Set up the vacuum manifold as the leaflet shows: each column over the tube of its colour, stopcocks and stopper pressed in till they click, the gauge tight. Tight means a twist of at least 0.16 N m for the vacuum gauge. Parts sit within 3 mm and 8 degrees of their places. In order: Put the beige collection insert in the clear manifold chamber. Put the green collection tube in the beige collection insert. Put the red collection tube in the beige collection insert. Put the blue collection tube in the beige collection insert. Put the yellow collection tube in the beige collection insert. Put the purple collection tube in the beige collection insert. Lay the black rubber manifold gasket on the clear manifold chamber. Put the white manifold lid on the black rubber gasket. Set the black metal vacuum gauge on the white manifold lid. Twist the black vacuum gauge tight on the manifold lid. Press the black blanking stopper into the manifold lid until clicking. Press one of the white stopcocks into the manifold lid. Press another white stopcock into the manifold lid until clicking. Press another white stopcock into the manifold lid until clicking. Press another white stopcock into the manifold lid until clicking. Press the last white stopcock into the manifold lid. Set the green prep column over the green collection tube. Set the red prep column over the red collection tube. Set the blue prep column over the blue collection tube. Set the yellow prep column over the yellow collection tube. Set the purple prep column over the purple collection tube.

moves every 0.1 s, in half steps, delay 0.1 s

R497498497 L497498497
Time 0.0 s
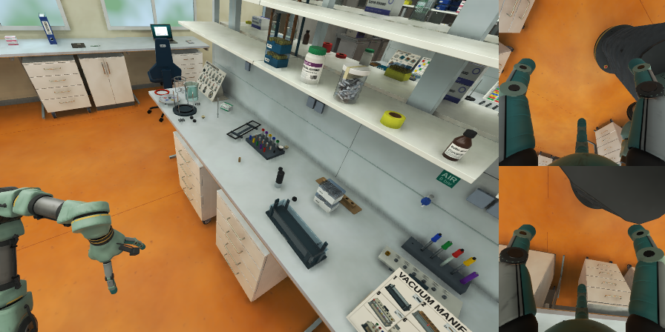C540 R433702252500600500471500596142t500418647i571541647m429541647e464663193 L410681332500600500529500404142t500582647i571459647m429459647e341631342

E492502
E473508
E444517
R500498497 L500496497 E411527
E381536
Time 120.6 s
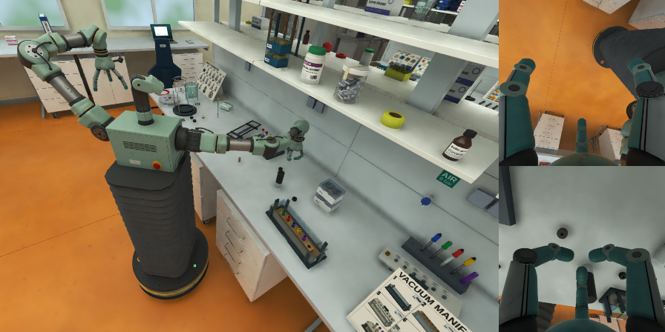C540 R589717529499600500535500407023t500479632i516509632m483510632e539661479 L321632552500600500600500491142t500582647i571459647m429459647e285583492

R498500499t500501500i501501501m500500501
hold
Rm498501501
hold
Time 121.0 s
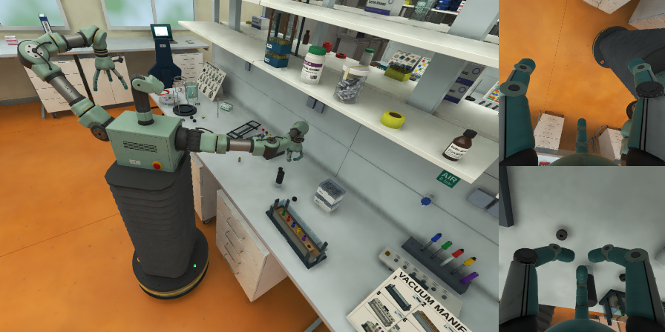C540 R589717529500600500535500406023t500480632i517510633m483510632e539661479 L321632552500600500600500491142t500582647i571459647m429459647e285583492

hold
R495496496
R496496494
hold
hold
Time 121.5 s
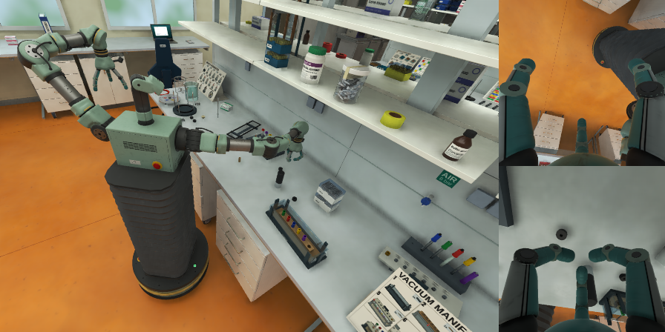C540 R589717529500600500535500406024t500480632i517510633m483510633e539660478 L321632552500600500600500491142t500582647i571459647m429459647e285583492

hold
B501501501
B504502511
B509505528
B513508545
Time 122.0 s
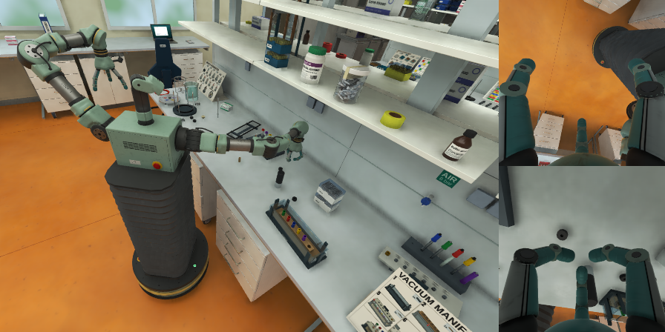C540 R587717533500600500537500407024t500480632i517510633m483510633e538660485 L319631551500600500600500493142t500582647i571459647m429459647e284583490

B516509552
B515509548
B511506534
B506503517
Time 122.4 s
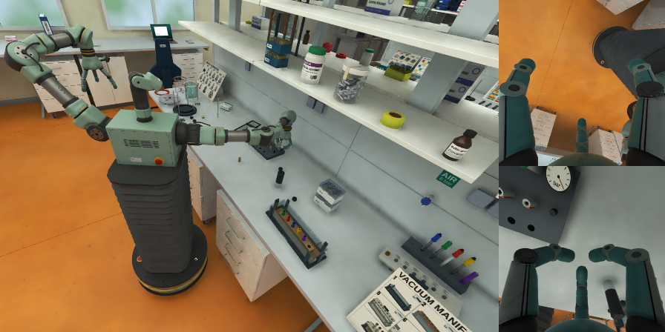C540 R572717567500600499550499413024t500480632i517510633m483510633e531660510 L304632549500600499600500507142t500582647i571459647m429459647e278583482

B506500516
B512498529
B518497545
B522497551
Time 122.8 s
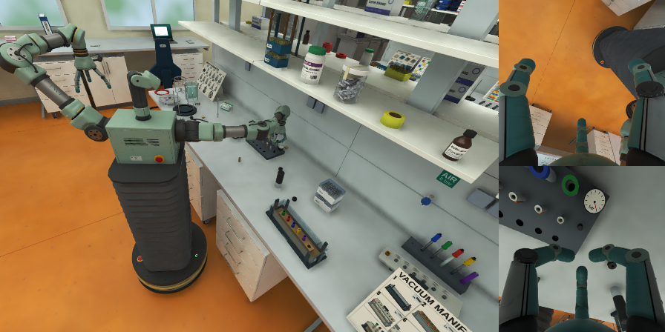C540 R566716581500600501556501417024t500480632i517510633m483510633e528660526 L300631542500600501599500514142t500582647i571459647m429459647e278583477

B521498547
B515498533
B507499516
B506500516
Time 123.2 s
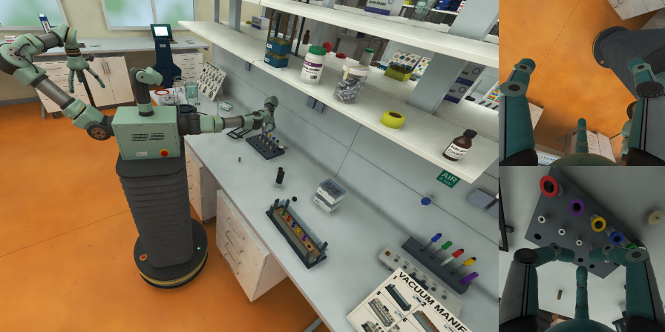C540 R550718613500600499565499424024t500480632i517510633m483510633e522660546 L291633544500600499597500526142t500582647i571459647m429459647e278583472

B511500531
B517499547
B520498552
B519498547
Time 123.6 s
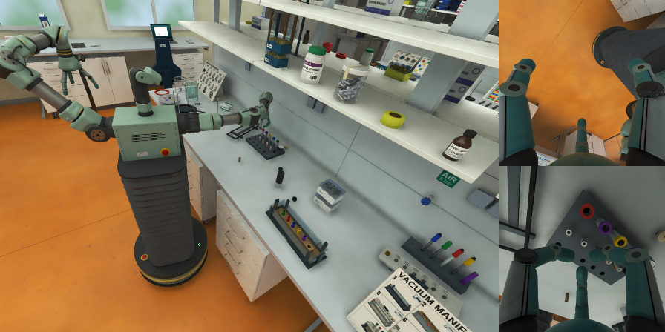C540 R538716628500600501572501431024t500480632i517510633m483510633e512661567 L286631534500600501594500535142t500582647i571459647m429459647e279583466

B513499533
hold
hold
hold
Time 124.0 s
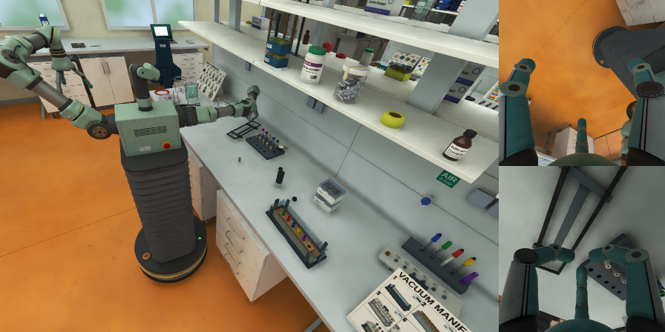C540 R523717648501600499578499437024t500480632i517510633m483510633e508660577 L280632535500600499591500542142t500582647i571459647m429459647e280583461

hold
hold
hold
hold
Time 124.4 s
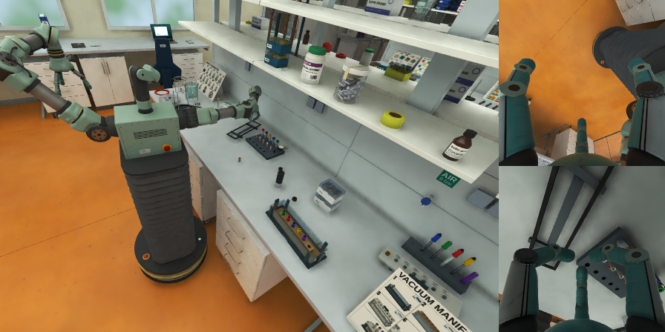C540 R525717645500600500577500437024t500480632i517510633m483510633e507661578 L281631532500600500591500542142t500582647i571459647m429459647e280583463

hold
hold
hold
hold
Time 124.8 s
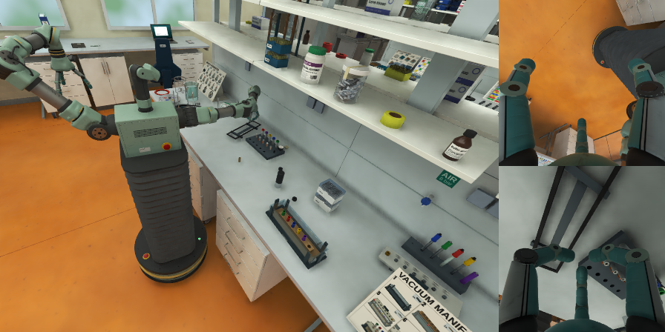C540 R524717646500600500577500437024t500480632i517510633m483510633e507660577 L281632533500600500591500542142t500582647i571459647m429459647e280583462

hold
R496510501
R496522501
R497544499
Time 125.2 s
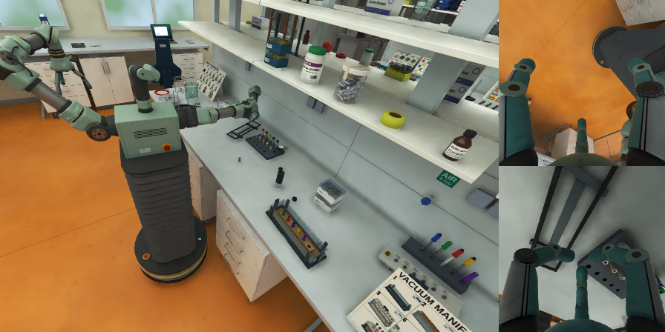C540 R524718646500600500577500437024t500480632i517510633m483510633e507661577 L281632533500600499591500542142t500582647i571459647m429459647e280583463

R499558498
R499556498
R497542499
R497522499
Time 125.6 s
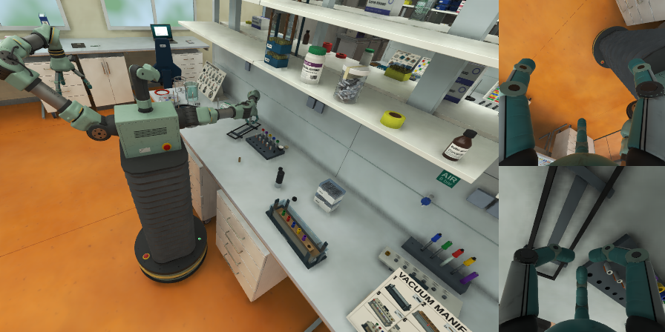C540 R524728646500600500577500437024t500480632i517510633m483510633e506664578 L281632532500600500591500542142t500582647i571459647m429459647e280583462

L498498497
hold
hold
hold
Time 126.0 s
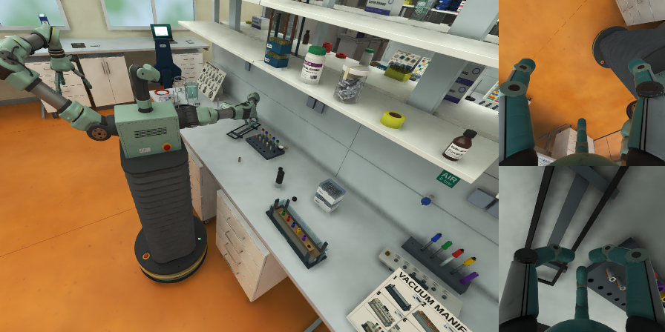C540 R524730647500600500577500437024t500480632i517510633m483510633e506665578 L281632532500600500591500542142t500582647i571459647m429459647e280583462

R499512496
R498530497
R498554497
R496564498
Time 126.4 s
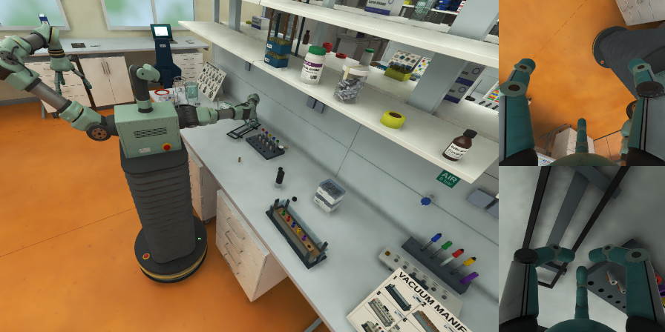C540 R524735646500600500577500437024t500480632i517510633m483510633e505667579 L281632532500600500591500542142t500582647i571459647m429459647e280583462

R499562498
R499548498
R499526496
hold
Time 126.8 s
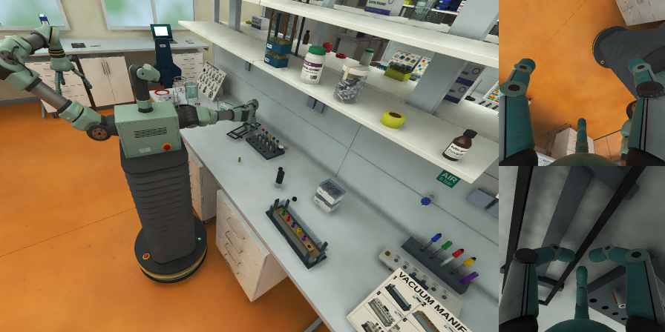C540 R524744647500600500577500437024t500480632i517510633m483510633e503671581 L281632533500600500591500542142t500582647i571459647m429459647e280583462

hold
Rt500504500i496498500m504498500
Rt500505500i496497500
Ri496497500m504498500
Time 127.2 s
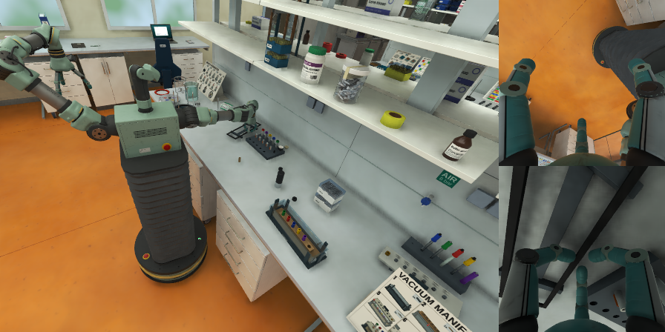C540 R524745646500600500577500437018t500483632i515509633m485509633e503671580 L281632532500600500591500542142t500582647i571459647m429459647e280583462

Rt500498500i496497500m504497500
Ri495498500m504497500
Ri495497500m504497500
Ri495497500m505497500
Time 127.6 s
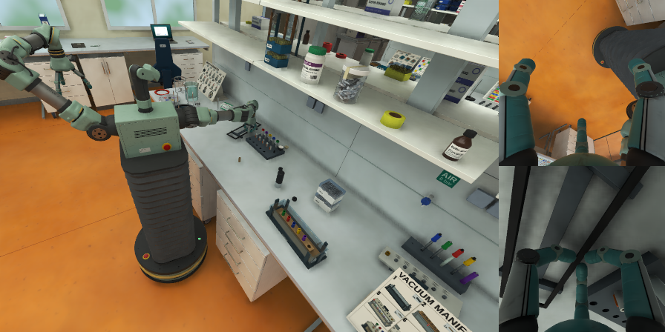C540 R524745646500600500577500437013t500481632i510506633m489506633e503671580 L281632532500600500591500542142t500582647i571459647m429459647e280583462

Ri495497499m505497499
Ri495497499m505497499
Rt500502500i499499499m501499499
Rt500504499i497498497m503498497
Rt500505498i496497496m504498496
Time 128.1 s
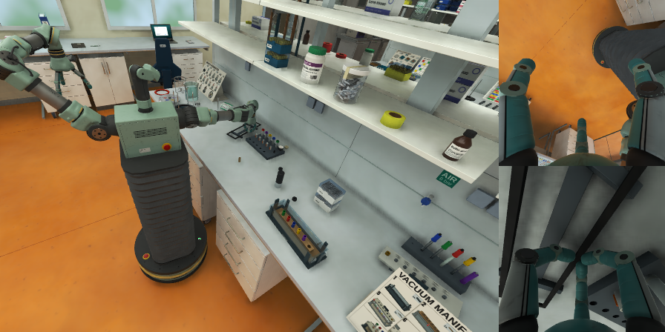C540 R524745647500600500577500437006t500482632i506504633m493504633e503671580 L281632532500600500591500542142t500582647i571459647m429459647e280583462

Rt500505498i495497496m505497496
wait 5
R499482498
R499464498
R498432497
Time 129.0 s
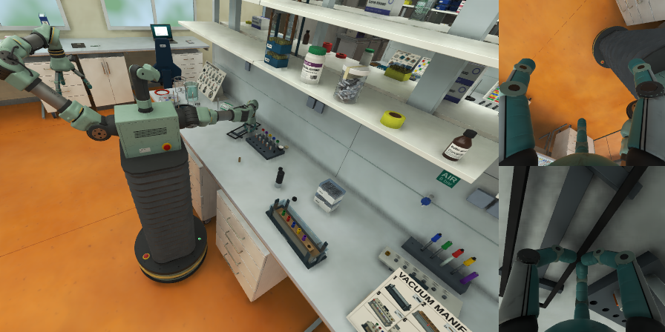C540 R524743647500600500577500437006t500483632i506504633m493504633e503670580 L281632532500600500591500542142t500582647i571459647m429459647e280583462

R498406497
R499390496
R497392495
R491412494499498503500
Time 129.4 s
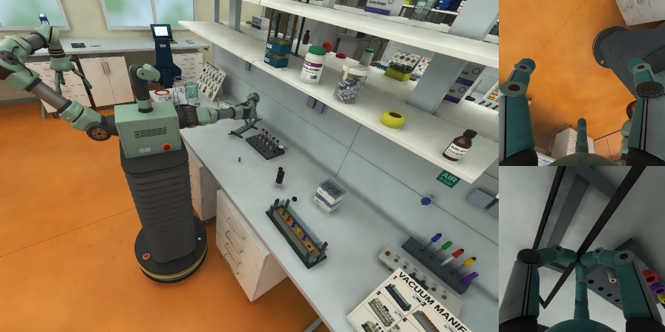C540 R524726647500600500577500437005t500483633i506502632m493503632e506663578 L281632532500600500591500542142t500582647i571459647m429459647e280583462

R481436496498492501500
R453458495498480504500
R425472495496468505500i494498497m506498497
R393478492496456508500
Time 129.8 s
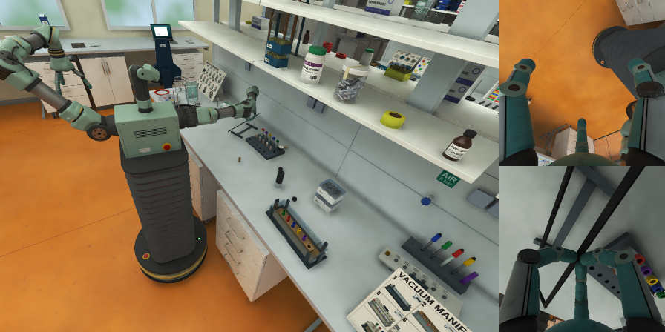C540 R517717647499600499583501445005t500483633i506502632m493503632e507660577 L281632532500600500591500542142t500582647i571459647m429459647e280583462

R372482492494448509500
R358484490495442511500
R352486491493440512500t500504497
R349488491495438513500
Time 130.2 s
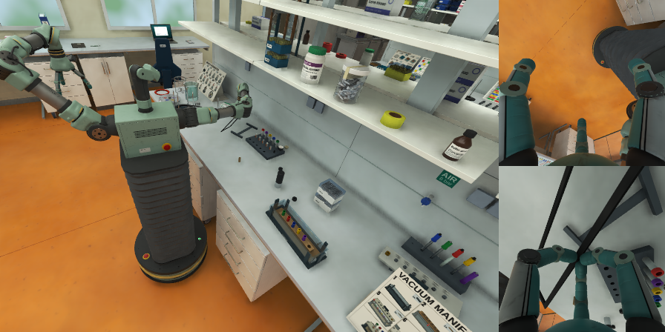C540 R494715645495600494597504475005t500483633i506502632m493503632e506661579 L281632532500600500591500542142t500582647i571459647m429459647e280583462

R347488492496438515500
R349488491498438516500
R349488491498438516500
R349488491500438517500
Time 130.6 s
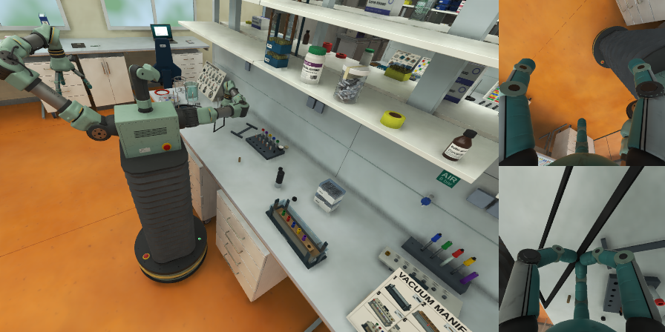C540 R467713644489599489598512513005t500483633i506502632m493503632e500664586 L281632533500600499591500542142t500582647i571459647m429459647e280583462

R347490492498438518500
R347488492500440517500
R350488493501440519500
R365488493502446518500e428524551
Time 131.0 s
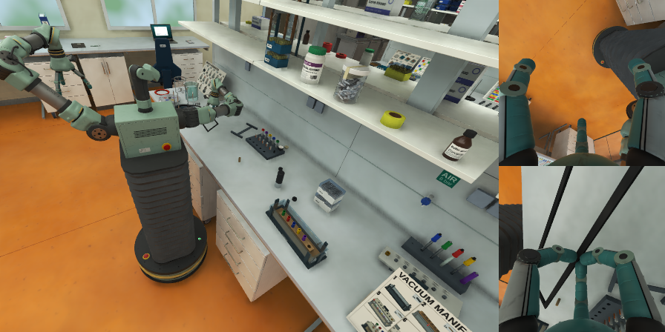C540 R440712643484597484585522548005t500483633i506502632m493503632e489667596 L281632532500600500591500542142t500582647i571459647m429459647e280583462

R385490491501454516500e432518546
R415492492501466512500
R443494495501478509500
R471496496
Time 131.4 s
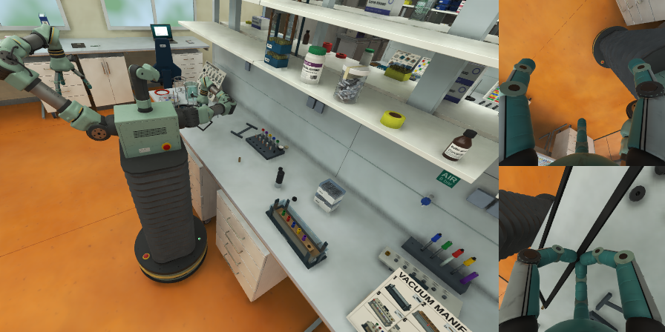C540 R423711642481596480569527567005t500483633i506502632m493503632e479670602 L281632532500600500591500542142t500582647i571459647m429459647e280583462

hold
R498496497501498502500
hold
hold
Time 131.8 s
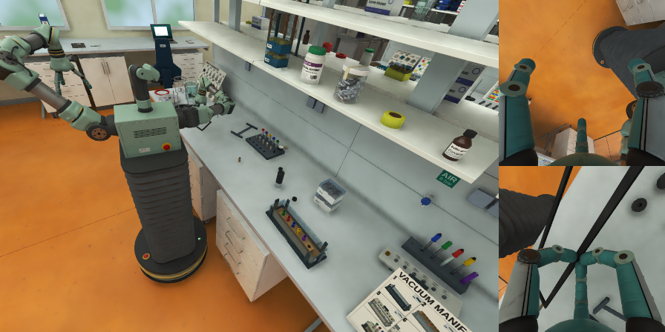C540 R421711642480596480567528569005t500483633i506502632m493503632e479670603 L281632532500600500591500542142t500582647i571459647m429459647e280583462

R502498499495502503500
R502496499488502511500
R503496501477502520500
R504494502472502526500
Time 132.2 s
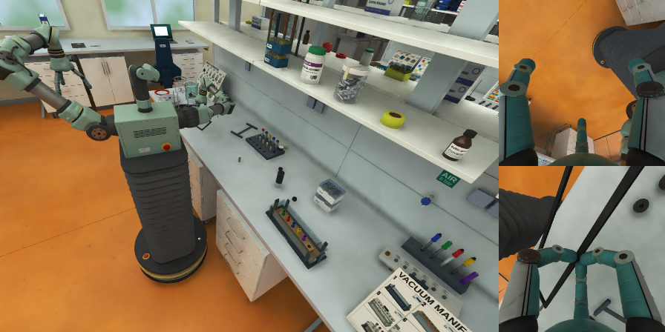C540 R421710642475593475566536566005t500483633i506502632m493503632e478670603 L281632532500600500591500542142t500582647i571459647m429459647e280583462

R504496502474502525500
R503496501479500519500
R501496497488500511500
hold
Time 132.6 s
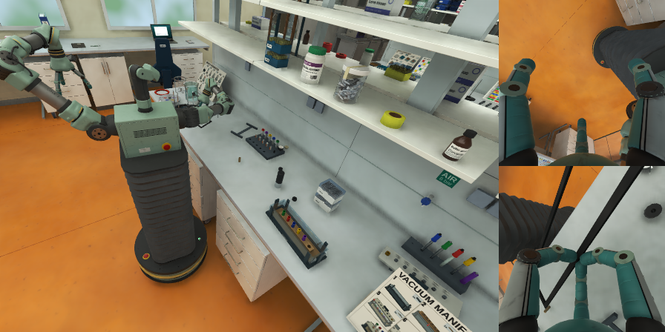C540 R422710643464585462561553559005t500483633i506502632m493503632e477671604 L281632532500600500591500542142t500582647i571459647m429459647e280583462

hold
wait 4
R501498497
R501500497
hold
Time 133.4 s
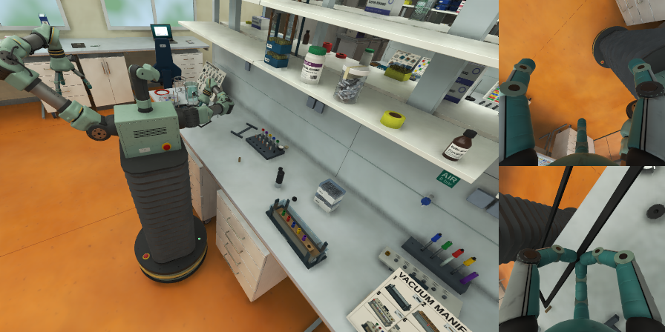C540 R421710643463585462561553559005t500483633i506502632m493503632e477671604 L281632532500600500591500542142t500582647i571459647m429459647e280583462

R501498497
hold
hold
B496500499
B485501498
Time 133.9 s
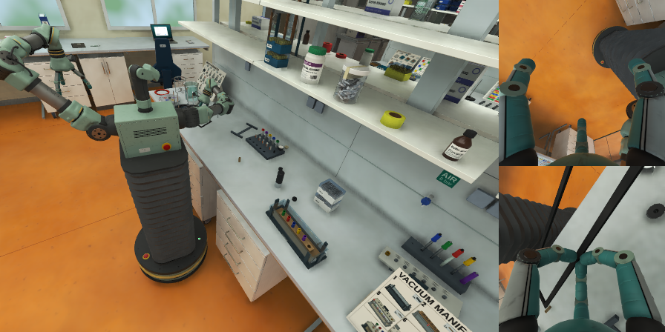C540 R422710643463585462561553559005t500483633i506502632m493503632e477671603 L281632532500600499591500542142t500582647i571459647m429459647e280583462

B470502496
B456503494
B446503492
B442504492
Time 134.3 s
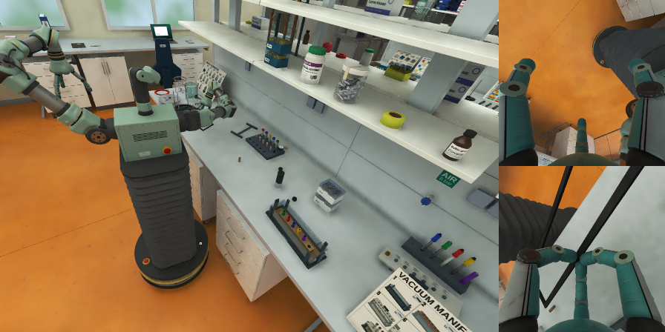C540 R430710627463585462562553558005t500483633i506502632m493503632e486671585 L288632519500600499591500541142t500582647i571459647m429459647e286583446

B445504493
B453503494
B466502495
B482501497
